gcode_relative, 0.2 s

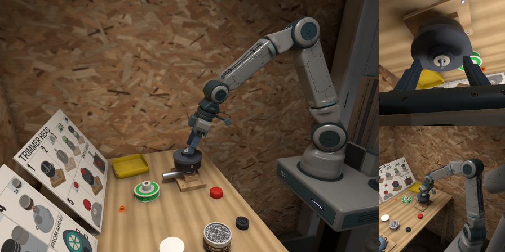R 576 -85 985, 39 -6 -92, 16 99 0, 69. Base. Camera 742 654 1341, -20 -92 -34, -98 21 0

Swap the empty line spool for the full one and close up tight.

G91 G1 X4.6 Y-1.2 Z-10.1
